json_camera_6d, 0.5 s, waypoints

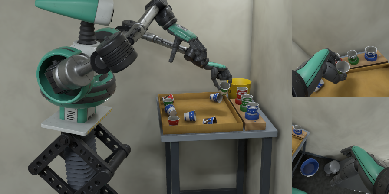R 148 -133 1521, 4 95 32, 96 5 -28, 96, tips 15 -12 123, 21 106 124, 4 106 125, -13 107 122, -28 104 102. L 374 -54 2019, 30 95 3, -94 30 -18, 25, tips 15 -18 124, 15 -72 125, 7 -44 67, -10 -42 59, -22 -40 53. Base. Camera 748, -4 -95 -32
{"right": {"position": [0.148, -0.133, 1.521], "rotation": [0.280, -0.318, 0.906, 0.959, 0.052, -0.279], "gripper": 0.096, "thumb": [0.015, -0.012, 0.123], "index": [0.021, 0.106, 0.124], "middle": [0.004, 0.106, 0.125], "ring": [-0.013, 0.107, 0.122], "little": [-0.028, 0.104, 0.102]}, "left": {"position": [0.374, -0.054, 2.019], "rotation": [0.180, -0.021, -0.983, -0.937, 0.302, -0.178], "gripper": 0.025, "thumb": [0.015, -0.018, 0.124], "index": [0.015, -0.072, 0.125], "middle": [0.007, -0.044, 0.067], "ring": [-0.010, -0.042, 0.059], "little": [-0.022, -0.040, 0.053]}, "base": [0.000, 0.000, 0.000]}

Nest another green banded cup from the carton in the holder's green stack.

{"right": {"position": [0.148, -0.133, 1.521], "rotation": [0.280, -0.317, 0.906, 0.959, 0.052, -0.278], "gripper": 0.096, "thumb": [0.015, -0.012, 0.123], "index": [0.021, 0.106, 0.124], "middle": [0.004, 0.106, 0.125], "ring": [-0.013, 0.107, 0.122], "little": [-0.028, 0.104, 0.102]}, "left": {"position": [0.453, -0.069, 1.978], "rotation": [0.423, -0.497, -0.758, -0.726, 0.315, -0.612], "gripper": 0.010, "thumb": [0.015, -0.022, 0.123], "index": [0.015, -0.068, 0.124], "middle": [0.007, -0.044, 0.067], "ring": [-0.011, -0.042, 0.059], "little": [-0.021, -0.040, 0.053]}, "base": [0.000, 0.000, 0.000]}
